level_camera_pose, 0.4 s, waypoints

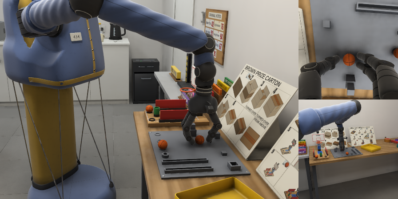R 207 507 1095, 0 100 0, -99 0 -12, 48, tips 0 -36 176, 15 34 178, -15 35 178. Base. Camera 534, 1 31 95, 100 -2 0
R552627524500600500401500488048t500500500i500500500m500500500 B500500500

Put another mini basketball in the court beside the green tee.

R552627524500600500401500488031t500508499i500494500m500493499
